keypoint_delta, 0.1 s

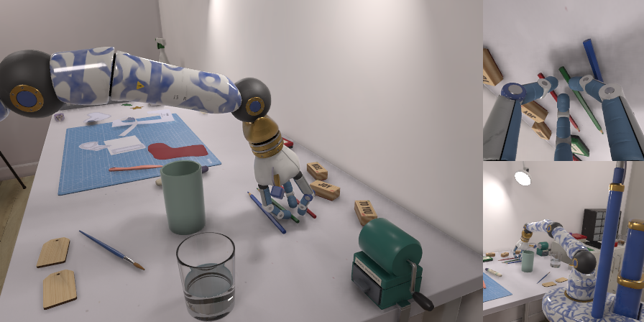R 87 385 660, 32 93 16, -80 18 57, 18, tips 0 -17 147, 14 8 146, -15 8 146. Camera 406, -2 39 92, 100 4 0

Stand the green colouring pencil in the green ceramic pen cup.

R498505496513492507506496510t500500500i500500500m501500500
